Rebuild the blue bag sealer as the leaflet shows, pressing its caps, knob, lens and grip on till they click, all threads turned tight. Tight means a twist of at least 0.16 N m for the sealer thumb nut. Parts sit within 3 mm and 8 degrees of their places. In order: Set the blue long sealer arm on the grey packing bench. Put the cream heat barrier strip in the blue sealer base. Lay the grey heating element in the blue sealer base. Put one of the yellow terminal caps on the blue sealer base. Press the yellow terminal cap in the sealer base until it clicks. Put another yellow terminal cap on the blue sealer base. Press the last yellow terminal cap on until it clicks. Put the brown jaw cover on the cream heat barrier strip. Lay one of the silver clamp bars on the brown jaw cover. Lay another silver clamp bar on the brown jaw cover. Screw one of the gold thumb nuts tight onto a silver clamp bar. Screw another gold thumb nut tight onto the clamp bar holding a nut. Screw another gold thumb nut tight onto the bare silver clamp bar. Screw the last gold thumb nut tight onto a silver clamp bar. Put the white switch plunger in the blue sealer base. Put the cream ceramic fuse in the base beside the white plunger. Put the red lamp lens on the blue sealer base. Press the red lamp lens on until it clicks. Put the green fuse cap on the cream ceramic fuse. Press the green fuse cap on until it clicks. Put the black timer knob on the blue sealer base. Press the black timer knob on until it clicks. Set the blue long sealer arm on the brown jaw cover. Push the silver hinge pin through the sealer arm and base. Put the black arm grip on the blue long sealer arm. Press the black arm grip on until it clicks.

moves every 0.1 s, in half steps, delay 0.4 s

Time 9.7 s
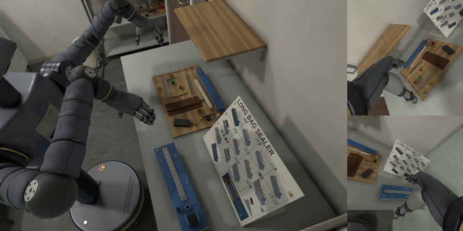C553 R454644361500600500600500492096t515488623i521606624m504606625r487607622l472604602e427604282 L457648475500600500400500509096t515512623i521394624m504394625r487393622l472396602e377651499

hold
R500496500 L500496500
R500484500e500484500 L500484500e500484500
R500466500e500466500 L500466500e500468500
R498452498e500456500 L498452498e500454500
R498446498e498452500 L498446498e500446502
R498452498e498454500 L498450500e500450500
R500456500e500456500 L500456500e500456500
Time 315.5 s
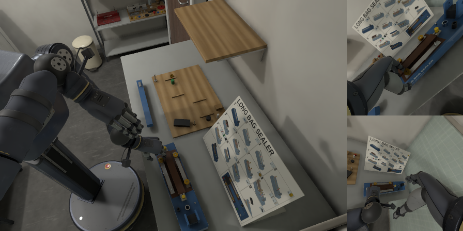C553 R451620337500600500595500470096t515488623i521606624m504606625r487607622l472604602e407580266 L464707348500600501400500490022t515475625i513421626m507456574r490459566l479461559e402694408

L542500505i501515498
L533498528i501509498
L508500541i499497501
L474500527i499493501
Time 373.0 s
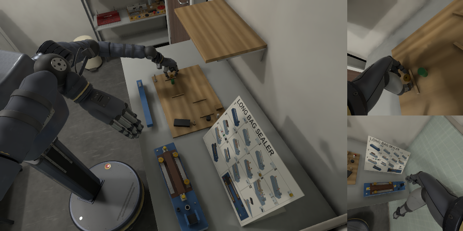C553 R451620337500600500595500470096t515488623i521606624m504606625r487607622l472604602e407580266 L478724497500600500406500466020t515477625i515429625m506457574r490460566l478461560e377656483

Lt500495500i500505500
Lt500495500
Lt500495500i500505500
Lt500497499i500503499r500500499l501500499
Lt500493498i501507498m500500498r500500498l501500498
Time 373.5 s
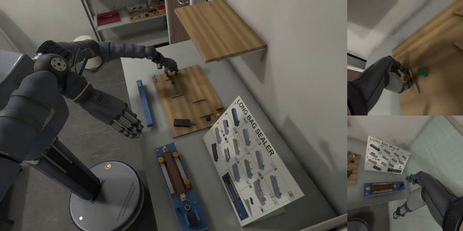C553 R451620337500600500595500470096t515488623i521606624m504606625r487607622l472604602e407580266 L478724497500600500406500465010t515470625i515434625m506457574r490460566l478461560e377656483

Lt501489496i502511496m500500497r500500497l501500497
Lm500500497r500500497
Lt501488496i502511497m500500497r500500497l501500497
Li501511497m500500497r500500497
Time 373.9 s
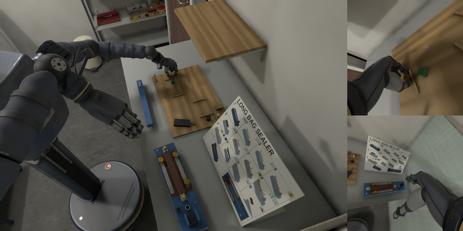C553 R451620337500600500595500470096t515488623i521606624m504606625r487607622l472604602e407580266 L478724497500600500406500465007t515468625i515435625m506457574r490460566l479461559e377656483

Lm500500497r500500497l500500498
Li501512497m500500497r500500497l500500498
hold
L500496500t500489497m500500497r500499497l500499498
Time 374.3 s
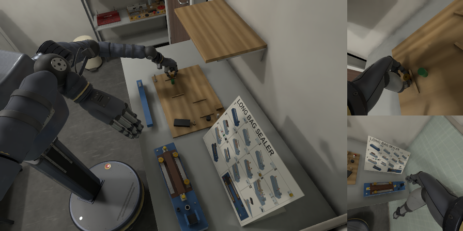C553 R451620337500600500595500470096t515488623i521606624m504606625r487607622l472604602e407580266 L478724497500600500406500465006t516467624i516436625m506456570r490460562l480461556e377656483

L500488498
L499478496m500500497l500499498
L499466485m500499498r499499499l500499499
L502456470500502500500
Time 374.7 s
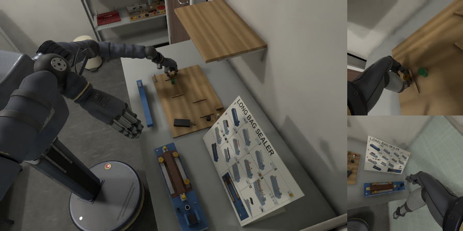C553 R451620337500600500595500470096t515488623i521606624m504606625r487607622l472604602e407580266 L478724497500600500406500465006t516467624i515436625m506456567r490460559l479461553e377656483

L506454444
L505460421500502500500m500499499r500499499l500499499
L504468405500504500500e506504499
L506474397e515504499
